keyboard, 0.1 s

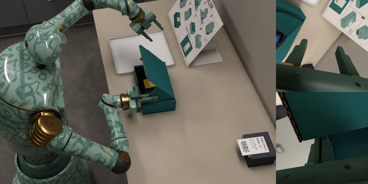R 52 1368 1047, 99 3 17, -17 -5 98, 2. L 57 1217 1296, 59 80 3, 71 -54 46, 60. Base. Camera 1483, -1 79 62, 100 2 0

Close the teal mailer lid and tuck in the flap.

R> x2 L> d3 r5 s14 i2 e3 j5
